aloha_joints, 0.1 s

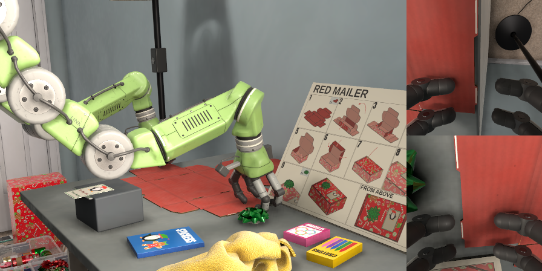R joints 9 25 8 77 51 -122 -56, 616 -245 763, 21 13 -97, -2 99 13, 38, tips 18 -26 128, 18 28 130, -18 28 130, -18 -28 130. L joints 11 24 11 73 52 -120 -59, 618 256 760, 20 -14 -97, 4 99 -14, 39, tips 18 28 131, 18 -27 128, -18 -27 130, -18 27 130. Torso joints 630. Base. Camera -95 -1250 1169, 49 85 -19, 86 -50 -5
[0.192, 0.420, 0.184, 1.276, 0.901, -2.101, -1.027, 0.31, 0.018, 0.028, 0.131, 0.018, -0.027, 0.128, -0.018, -0.027, 0.130, -0.018, 0.027, 0.130, 0.163, 0.429, 0.137, 1.338, 0.893, -2.124, -0.973, 0.30, 0.018, -0.026, 0.128, 0.018, 0.028, 0.130, -0.018, 0.028, 0.130, -0.018, -0.028, 0.130, 0.630, 0.000, 0.000, 0.000]

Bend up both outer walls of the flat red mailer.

[0.190, 0.411, 0.187, 1.284, 0.898, -2.106, -1.024, 0.33, 0.018, 0.029, 0.131, 0.018, -0.029, 0.132, -0.018, -0.028, 0.131, -0.018, 0.028, 0.131, 0.150, 0.418, 0.134, 1.341, 0.893, -2.108, -0.967, 0.33, 0.018, -0.029, 0.133, 0.018, 0.028, 0.130, -0.018, 0.028, 0.130, -0.018, -0.028, 0.130, 0.629, 0.000, 0.000, 0.000]
